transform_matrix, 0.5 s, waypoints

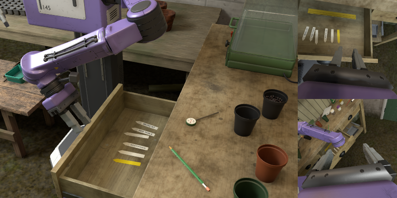R 440 -38 419, 39 72 -58, 75 -61 -26, 94. L 466 244 168, 5 61 -79, 100 -9 0, 32. Camera 1062 655 776, -77 -26 -59, -33 95 1
right matrix: 0.539 0.748 0.388 0.440 0.336 -0.613 0.716 -0.038 0.773 -0.255 -0.581 0.419; gripper: 0.094
left matrix: 0.077 0.996 0.054 0.466 0.788 -0.094 0.608 0.244 0.611 -0.005 -0.792 0.168; gripper: 0.032

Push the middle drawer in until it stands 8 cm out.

right matrix: 0.539 0.748 0.387 0.440 0.335 -0.612 0.716 -0.038 0.773 -0.256 -0.581 0.419
left matrix: 0.000 1.000 -0.001 0.458 0.785 0.001 0.619 0.182 0.619 -0.001 -0.785 0.088
